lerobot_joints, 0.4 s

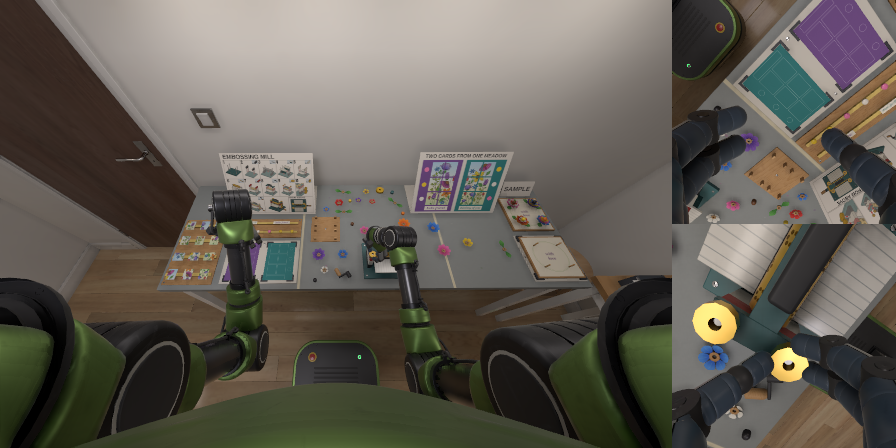R joints -6 -5 110 21 -70 146, 484 -146 137, 1 0 -100, -79 -62 -1, 15, tips 0 -16 143, 12 13 145, -12 19 145. L joints 2 4 132 -25 -102 -153, 463 279 313, 0 0 -100, 75 66 0, 53, tips 0 36 145, 12 -34 146, -12 -35 146. Torso joints 748. Base. Head 0 57. Camera 106 -1 940, 54 0 -84, 0 -100 0
{"right_j1.pos": -5.5, "right_j2.pos": -5.4, "right_j3.pos": 109.8, "right_j4.pos": 21.4, "right_j5.pos": -69.7, "right_j6.pos": 145.9, "right_grip.pos": 12, "right_thumb_x.pos": 0.0, "right_thumb_y.pos": -15.7, "right_thumb_z.pos": 143.5, "right_index_x.pos": 11.5, "right_index_y.pos": 13.4, "right_index_z.pos": 145.3, "right_middle_x.pos": -11.5, "right_middle_y.pos": 19.0, "right_middle_z.pos": 145.5, "left_j1.pos": 2.1, "left_j2.pos": 3.6, "left_j3.pos": 132.3, "left_j4.pos": -24.6, "left_j5.pos": -101.7, "left_j6.pos": -153.4, "left_grip.pos": 42, "left_thumb_x.pos": 0.0, "left_thumb_y.pos": 36.0, "left_thumb_z.pos": 145.4, "left_index_x.pos": 11.5, "left_index_y.pos": -34.5, "left_index_z.pos": 146.4, "left_middle_x.pos": -11.5, "left_middle_y.pos": -34.8, "left_middle_z.pos": 146.4, "t1.pos": 748.2, "forward.pos": 0.0, "left.pos": 0.0, "turn_left.pos": 0.0, "pan.pos": 0.0, "tilt.pos": 57.3}

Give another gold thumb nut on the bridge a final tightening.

{"right_j1.pos": -8.4, "right_j2.pos": -6.7, "right_j3.pos": 111.1, "right_j4.pos": 11.8, "right_j5.pos": -65.8, "right_j6.pos": 162.1, "right_grip.pos": 0, "right_thumb_x.pos": 0.0, "right_thumb_y.pos": 11.8, "right_thumb_z.pos": 128.1, "right_index_x.pos": 11.5, "right_index_y.pos": -6.2, "right_index_z.pos": 135.5, "right_middle_x.pos": -11.5, "right_middle_y.pos": -4.5, "right_middle_z.pos": 135.5, "left_j1.pos": 2.2, "left_j2.pos": 3.5, "left_j3.pos": 132.5, "left_j4.pos": -24.5, "left_j5.pos": -101.7, "left_j6.pos": -153.5, "left_grip.pos": 42, "left_thumb_x.pos": 0.0, "left_thumb_y.pos": 35.8, "left_thumb_z.pos": 145.3, "left_index_x.pos": 11.5, "left_index_y.pos": -34.0, "left_index_z.pos": 145.9, "left_middle_x.pos": -11.5, "left_middle_y.pos": -34.5, "left_middle_z.pos": 146.5, "t1.pos": 748.3, "forward.pos": 0.2, "left.pos": 0.0, "turn_left.pos": 0.0, "pan.pos": 0.0, "tilt.pos": 57.3}
